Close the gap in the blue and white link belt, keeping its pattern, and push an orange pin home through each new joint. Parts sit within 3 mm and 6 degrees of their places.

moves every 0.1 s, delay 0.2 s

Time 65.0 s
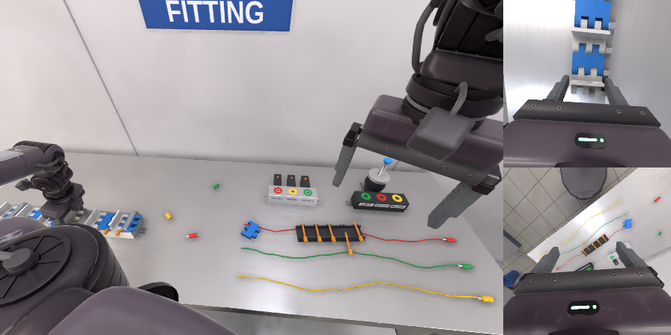C543 R544559297500600500417500556110e581492230 L350655352467595503509500600068e385552287

L515471497496510499500
L533479498493521498500
L548487498490531498500e500495499
L557492497488537498500e501497503
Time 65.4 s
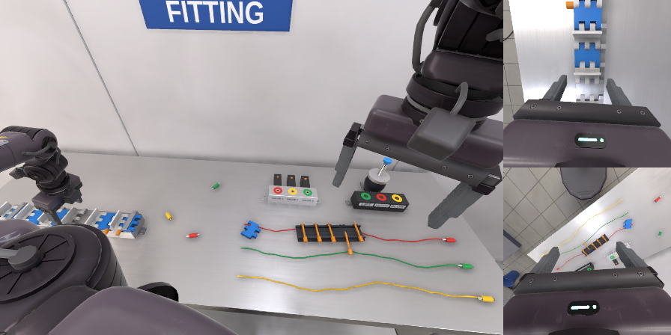C543 R544559297500600500417500556110e582492230 L355644352469595503521504598076e384549283

L561494497488540497500e503491509
L562497497488541497500e505486514
L562500496489541497500e506491518
L562501496490541496500e507494520
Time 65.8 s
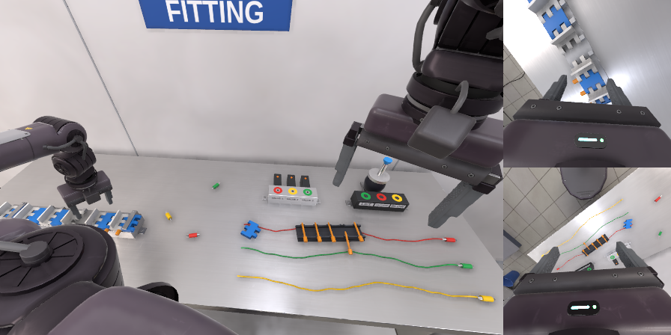C543 R544559297500600500417500556110e581492230 L380641351474596502571518569076e384546283

L561501496490541496500e508499523
L561503496491541497500
L562504497492541496500
L562504497492542496500
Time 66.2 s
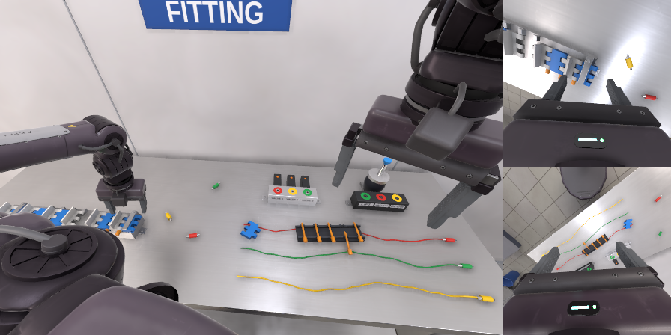C543 R544559297500600500417500556110e581492230 L407642350480598502597520510076e386543290

L562504497492542497500
L561504497493541497500
L561505496494542496500
L561506496495542496500
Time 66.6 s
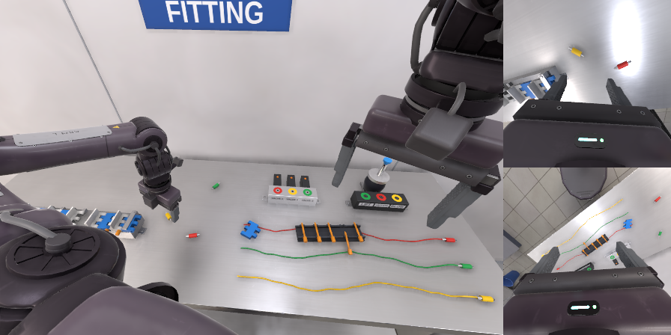C543 R544559297500600500417500556110e581492230 L435644349485599501584513447076e392549303

L561506496496542496500
L561505497496542496500e532518532
L562506497497542496500e539512533
L562507497498542496500e541505531
